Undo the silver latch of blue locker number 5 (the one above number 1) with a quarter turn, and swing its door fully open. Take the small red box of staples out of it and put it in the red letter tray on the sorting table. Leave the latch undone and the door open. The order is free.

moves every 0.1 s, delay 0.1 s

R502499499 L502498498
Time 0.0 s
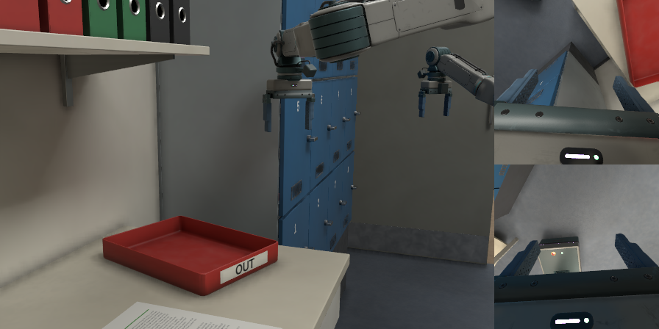C511 R674547734500600500591500542110e710526658 L527543586500600500409500458110e543486496

R501501499 L502500498
R501507499e499507501 L502506498e501514501
R501516500e499516501 L502515499e501523501
R501525500e499525501 L501525499e501533501
R501532500e500529500 L501532499e502540502
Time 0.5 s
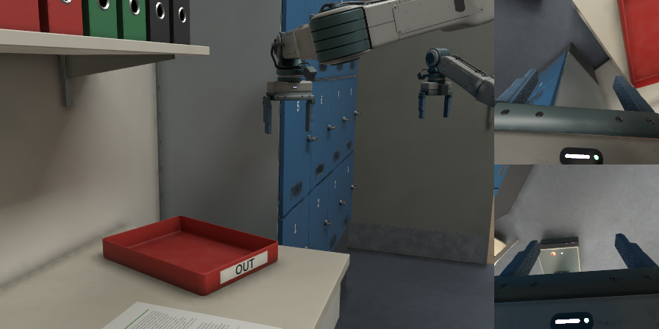C511 R675551734500600500591500542110e710530658 L527546586500600500409500458110e543490496

R501534500e500530499 L501534499e503542502
R502533499e500529499 L501532499e503540502
R502528499e500527500 L502527498e502535501
R502525499e499526501 L502524498e501531501
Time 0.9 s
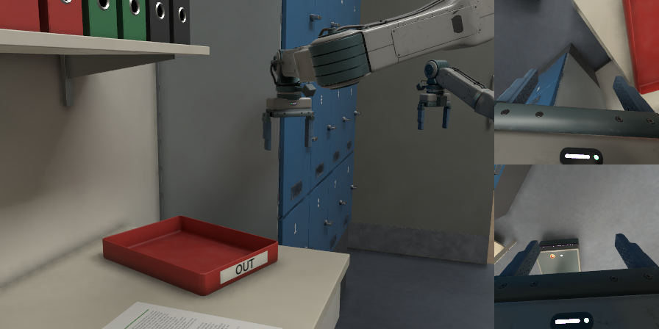C511 R674562735500600500591500542110e710540658 L527558586500600500409500458110e544502496

R502525499e499526501 L502524498e501532501
R501524499e499525502 L501523499e500530501
R501518499e498523502 L501518499e499524501
hold
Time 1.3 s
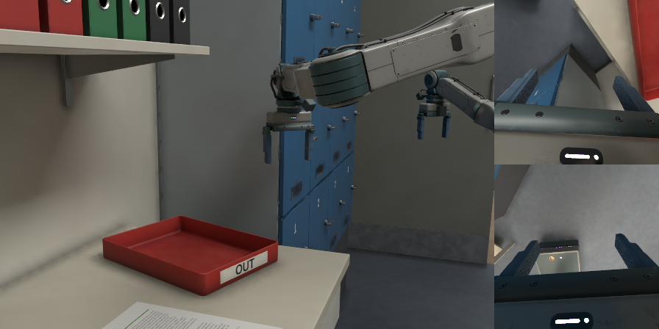C511 R675570734500600500591500542110e710549658 L527566586500600500409500458110e543510496

hold
hold
hold
hold
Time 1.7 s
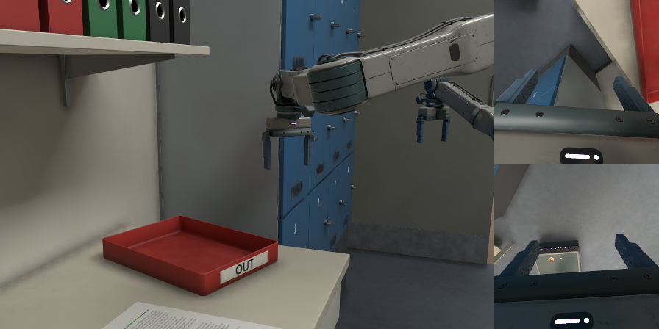C511 R674572734500600500591500542110e710551658 L527567586500600500409500458110e543510496

R501500500
hold
L503500502501500501500
L506501507503499502500
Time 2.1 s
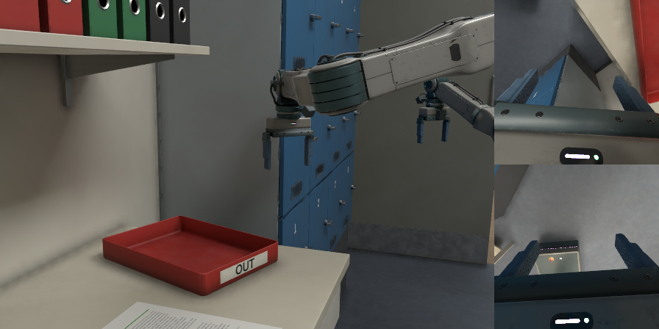C511 R674572734500600500591500542110e710551658 L527568586500600500409500458110e543511496

L511502516506498505500
L516504527509497507500
L522505538513496510500
L527507546516495512500
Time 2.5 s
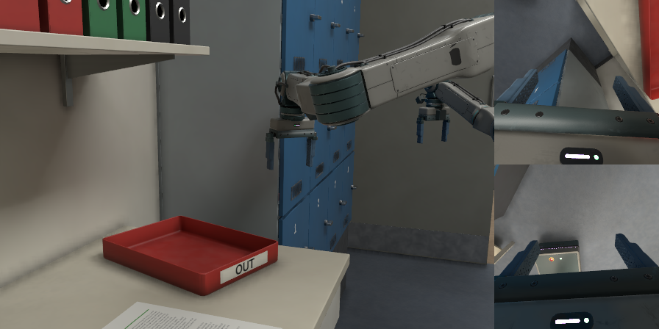C511 R674572734500600500591500542110e710551658 L530569592495600507410499456110e546523499

L530506551518494514500
L531505552519494514500
L530502551520494514500
L529500550521494514465
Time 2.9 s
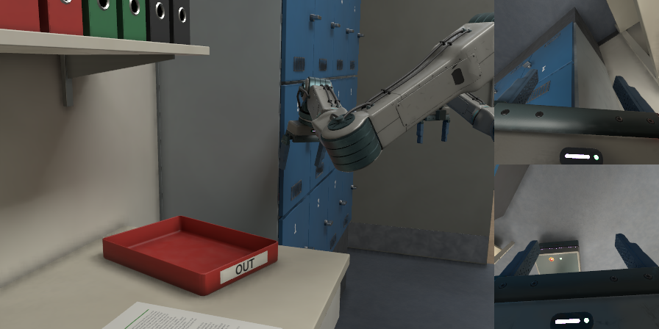C511 R674572734500600500591500542110e710551658 L539572608480595525414495450110e558548509

L527498549521494514500
L525496549521494514500
L523495548520494514500
L521493548520495514500
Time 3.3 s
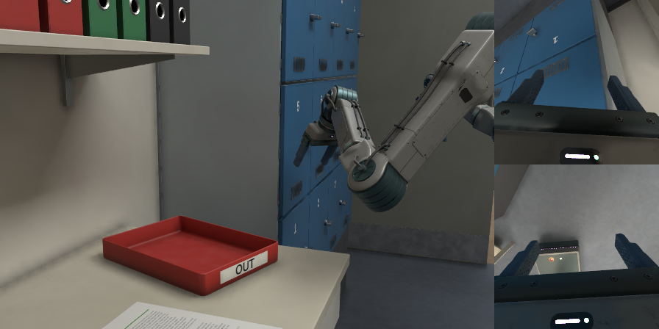C511 R674572734500600500591500542110e710551658 L547572624464583544418495443075e578570521

L519492549520495514500
L517491549520495514500
L515490550520494515500
L515489551520494515500
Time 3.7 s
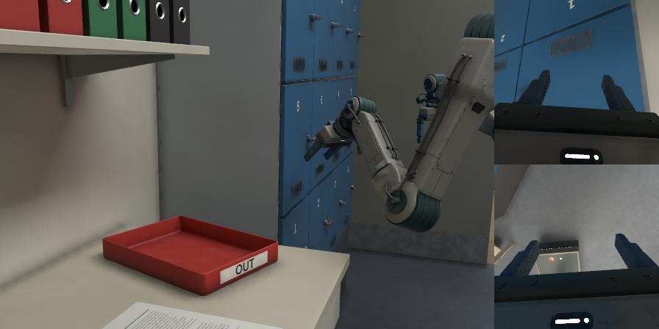C511 R675572734500600500591500542110e710551658 L553570640451565558422496437075e603583536

L515488552520494516500
L515488552519494516500
L516487552519494516500
L516486552518494516500
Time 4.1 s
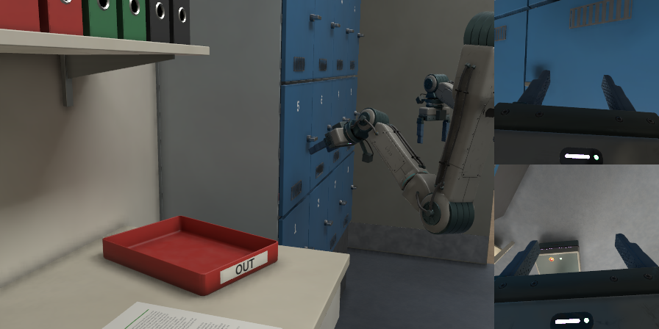C511 R675572735500600500591500542110e710551658 L558566657437542565427498431075e627587550

L516486549517495516500
L514487545515496514500
L512490536512497511500
L509492526509498508500
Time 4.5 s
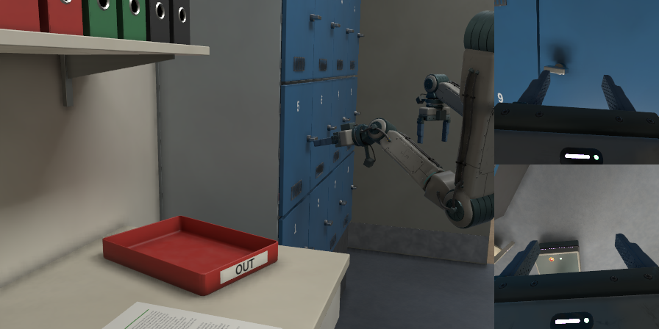C511 R675572735500600500591500542110e710551658 L562562672428519566432499426075e641585562

L506495515506499505500
L503497507503500503500
hold
hold
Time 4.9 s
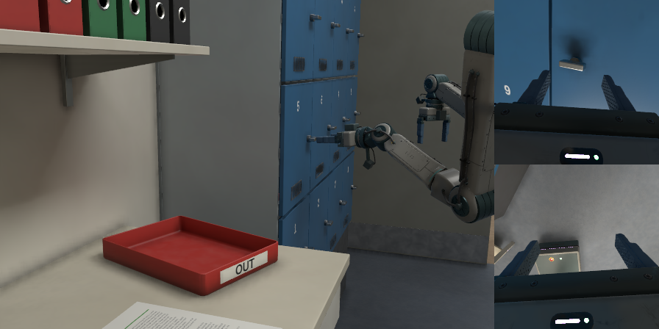C511 R675572735500600500591500542110e710551658 L564561678426511566433500426075e644584564

hold
hold
hold
L500498498
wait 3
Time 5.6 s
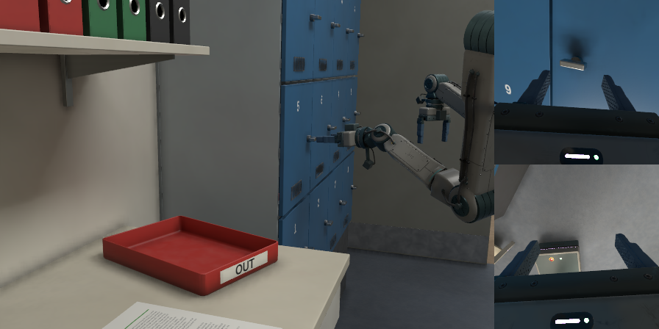C511 R675572735500600500591500542110e710551658 L564561678426510567433500426075e643584564

L500501499501498501510
L499503501502497503500
L497505504505495506500
L495505506507494508500
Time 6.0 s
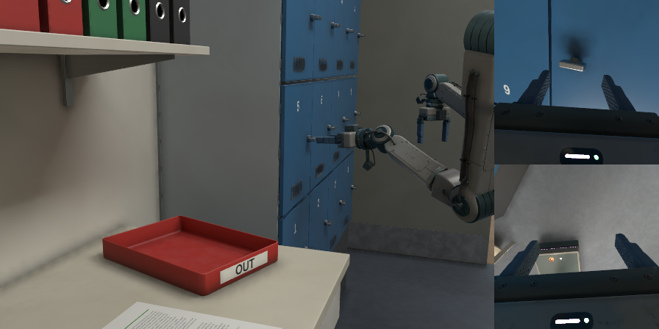C511 R675572735500600500591500542110e710551658 L564562678424507565435500424079e644584565

L494504508508492510500
L494503509509492512500
L493501510509491513500
L492501511510490514500
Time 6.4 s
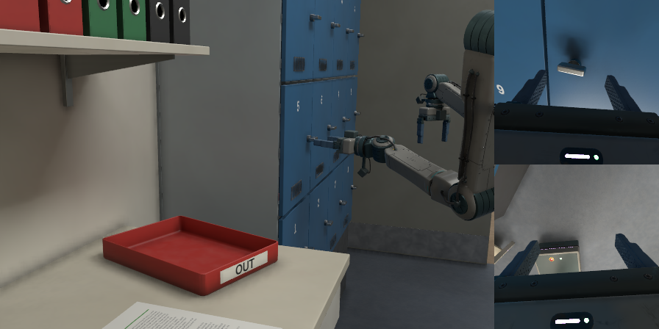C511 R675572735500600500591500542110e710551658 L561564681418492557443500418085e643583568

L489498511510488516500
L488496512510487517500
L487493511509486517500
L487492510508486516500
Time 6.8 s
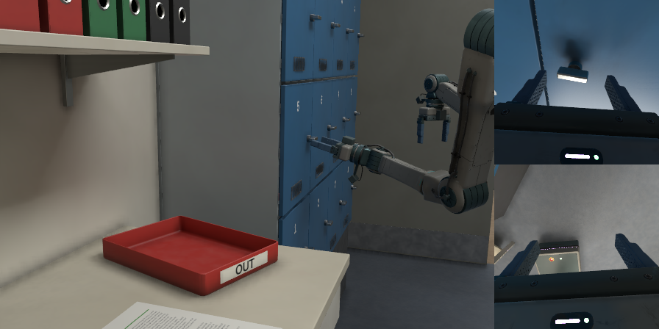C511 R675572735500600500591500542110e710551658 L558563685414472543455500411085e638579577

L489492507506488513500
L492492504504491509500
hold
L498496500501497502500
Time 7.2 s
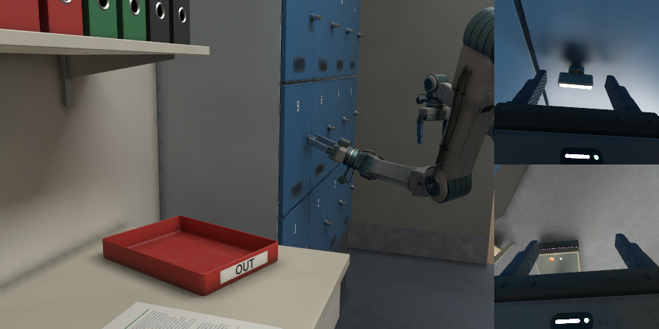C511 R675572735500600500591500542110e710551658 L554561688414460532465500406085e632576585

hold
L500498499500499500460
L500499499500500500460
L500499499500500500460
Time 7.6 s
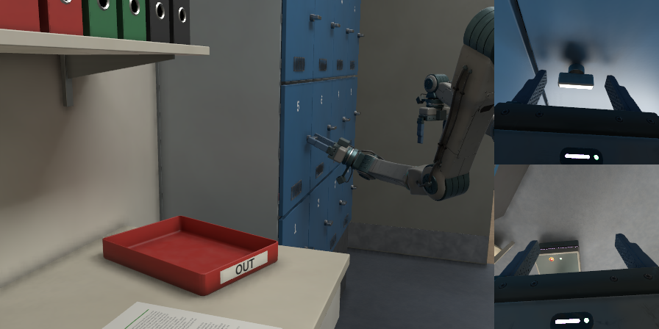C511 R675572735500600500591500542110e710551658 L554561688414459531467500406085e632575586

hold
L500498498500500500460
L500498498500500500460
L500498498500500500490
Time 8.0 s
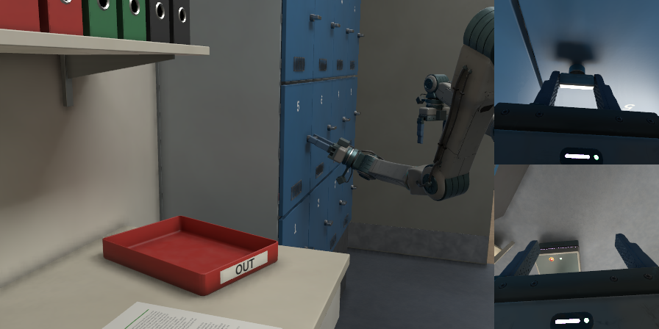C511 R675572735500600500591500542110e710551658 L554561688414459531466500406048e632575585

L500498498498500500490
L500498498495500501490
L500499499489500503500
L500499499484500506500
L500499499480500507500
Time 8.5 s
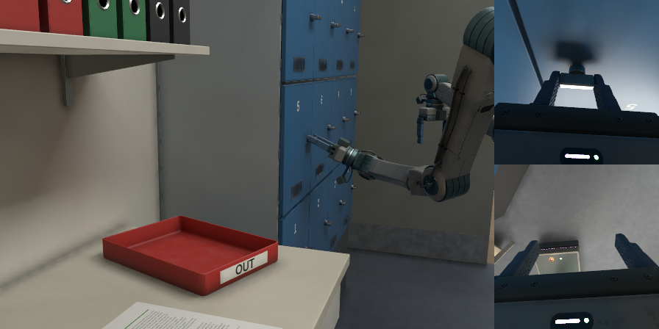C511 R675572735500600500591500542110e710551658 L554561688415460534466493406048e632576584

L500499499478500508500
L500499499477500508500
L500499499477500508500
L500499499477500508500
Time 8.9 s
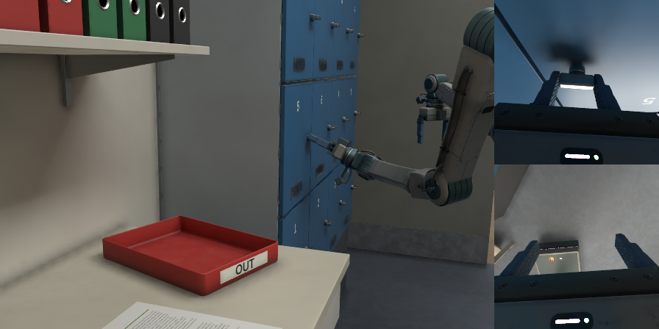C511 R675572735500600500591500542110e710551658 L554562688418462543468468411048e632578579

L500499499476500509500
L500499499476500509500
L500499499476500509500
L500499499477500509500
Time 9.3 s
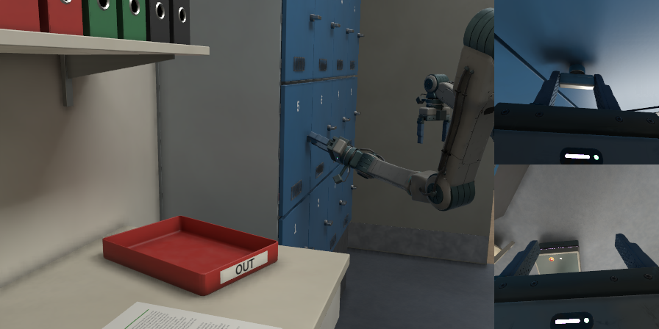C511 R675572735500600500591500542110e710551658 L555562689422467553472443423048e632580575

L500499499477500509500
L500499498477500509500
L500499498476500508500
L500500498476500508500
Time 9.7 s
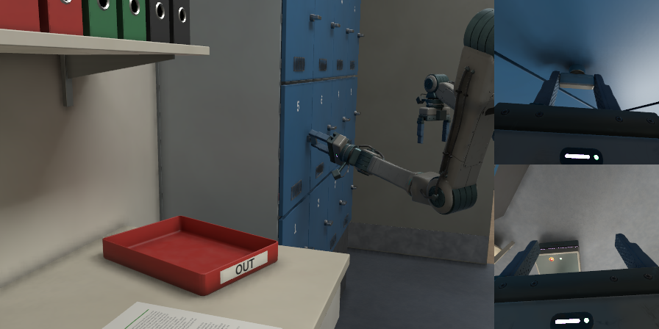C511 R675572735500600500591500542110e710551658 L555562689425474560478423440048e632582572

L500500498476500508500
L500500498476500508500
L499500498477500508500
L499500498477500508500
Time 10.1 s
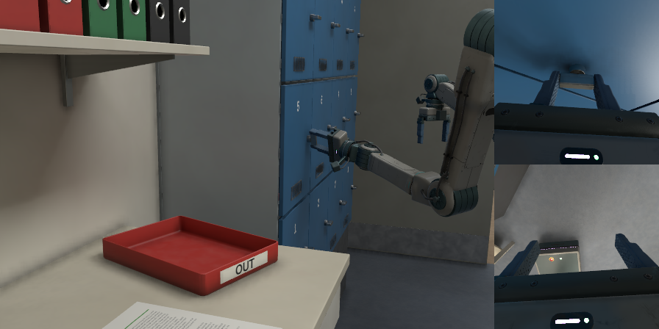C511 R675572735500600500591500542110e710551658 L555562689426484566486408463048e631582570

L499499498477500508500
L500499498477500508500
L500499498478500508500
L500499498482500506500
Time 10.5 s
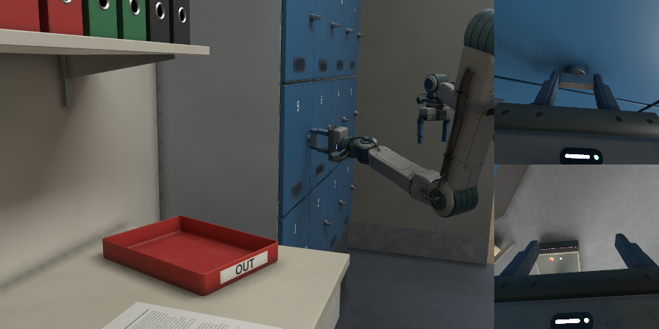C511 R675572735500600500591500542110e710551658 L555563689427495569495401487048e631582570

L499499498487500505500
hold
hold
hold
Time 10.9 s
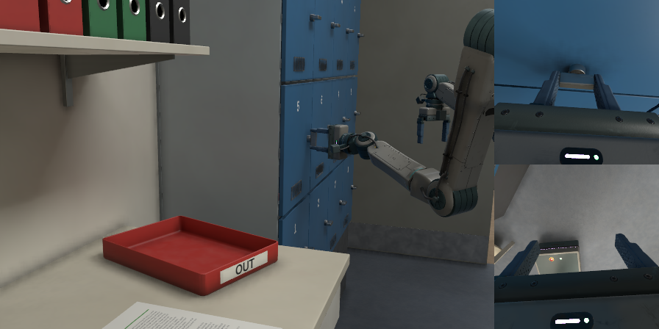C511 R675572735500600500591500542110e710551658 L555563689428500569500400500048e631582570

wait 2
L502498496499501500500
L506498494500502500500
L516498490500505500500
L526498484500508500500
L537498476500511500500
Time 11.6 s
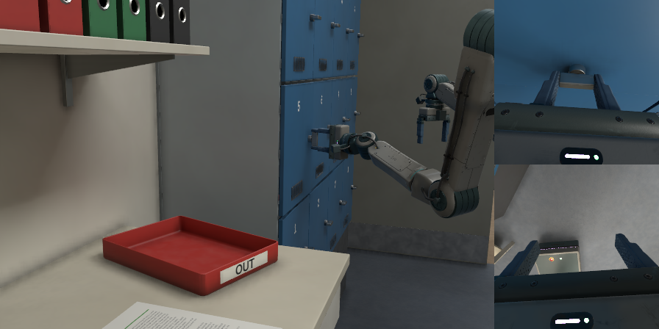C511 R675572735500600500591500542110e710551658 L557563688431500572500400500048e633583567

L546498469500513500500
L550498461500514500500
L551499455500514500500
L549498451500513500500
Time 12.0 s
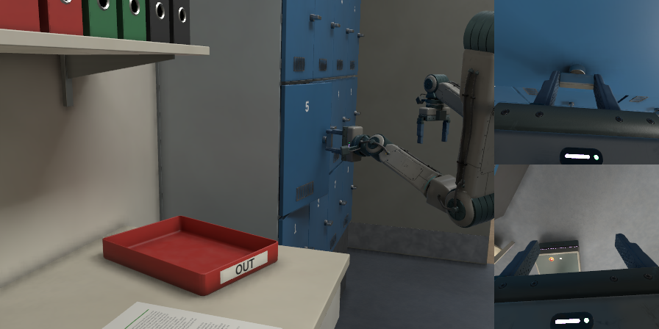C511 R675572735500600500591500542110e710551658 L572563679443500582500400500048e643586553

L545498447500512500500
L541499444500510500500
L537498441500508500500
L532498438500506500500
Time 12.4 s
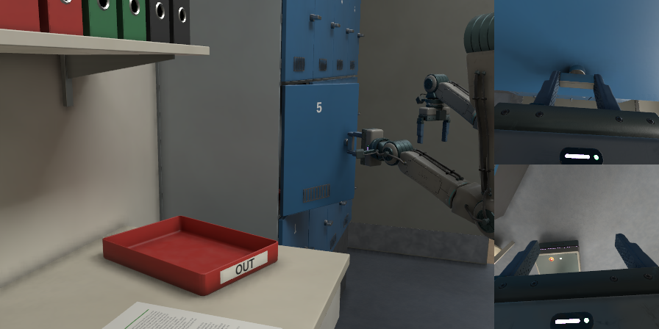C511 R675572735500600500591500542110e710551658 L586563663456500590500400500048e653587534

L528498436500504500500
L522498434
L517498433
L512498433500497500500
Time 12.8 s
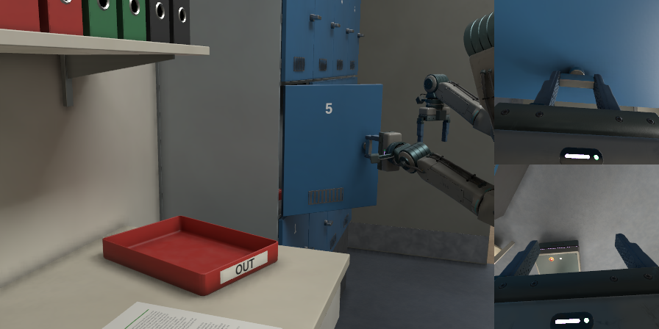C511 R675572735500600500591500542110e710551658 L595563643462500592500400500048e659582512

L507498435500495500500
L502499440500493500500
L499499447500492500500
L497498456500492500500
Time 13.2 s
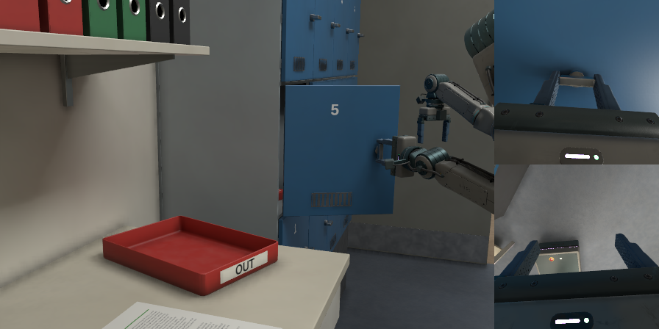C511 R675572734500600500591500542110e710550658 L597563623457500590499400500048e661574491

L496498463500493500500
L496499467500495500500
L495499469500495500500
L494499469500496500500
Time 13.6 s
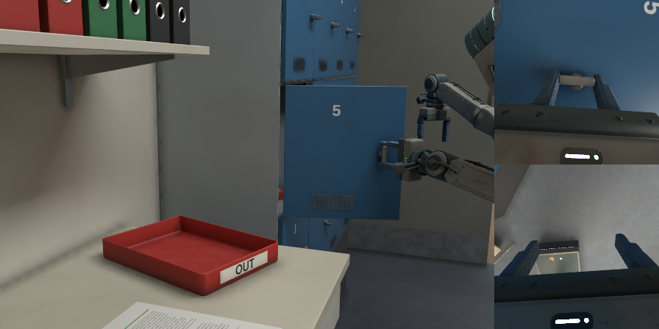C511 R675572735500600500591500542110e710550658 L595563611451500587500400500048e659568480

L493499468500496500500
L490499463500496500500
L486499458500496500500
L480499451500496500500
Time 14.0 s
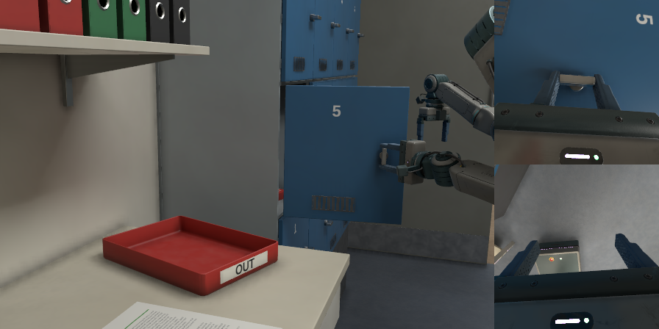C511 R675572735500600500591500542110e710550658 L593563602449500586500400500048e650561467

L476499447500496500500
L472499448500496501500
L472498452500496501500
L475498461
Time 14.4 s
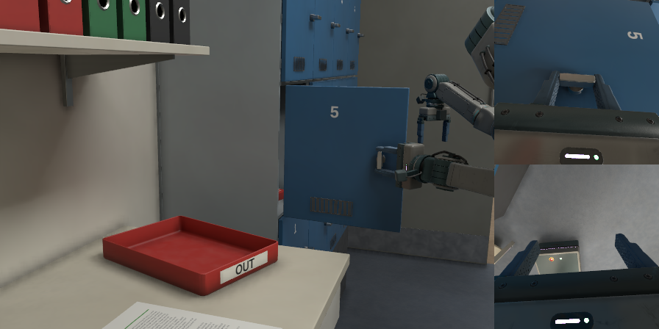C511 R675572734500600500591500542110e710550658 L585563586446501584499400500048e622541450

L479498470501497501530
L485498479500497500500
L491498486500497500500
L495498491
